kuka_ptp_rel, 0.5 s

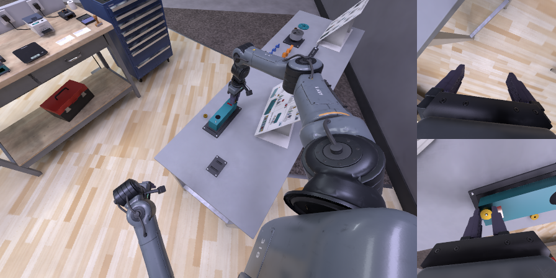R joints 51 71 -65 51 -73 -2 81, 398 -685 94, 0 -1 -100, 22 97 0, 25. L joints 15 -9 -31 84 15 -101 52, 464 -9 62, -1 -5 -100, -56 83 -3, 94. Torso joints 548. Base. Camera 193 -55 813, 24 -40 -88, -86 -52 0

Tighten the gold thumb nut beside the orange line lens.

R: PTP_REL {A1 0.20, A2 0.17, A3 -0.02, A4 0.17, A5 -0.20, A6 0.06, A7 -0.45}
R: GRIP(39.3)
